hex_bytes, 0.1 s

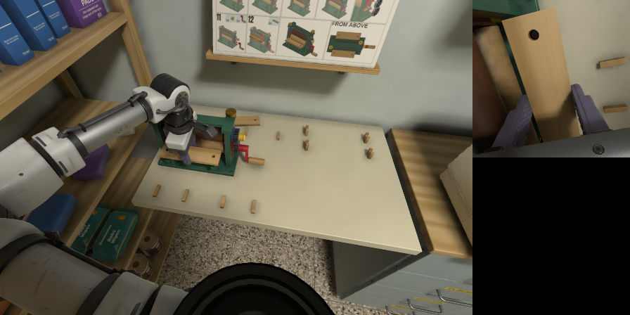R -135 506 448, 2 99 13, -18 13 -97, 47. Base. Head 10 50. Camera 605, 0 76 65, 100 0 0

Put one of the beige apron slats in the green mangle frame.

800809837800800800A9E800800800800800
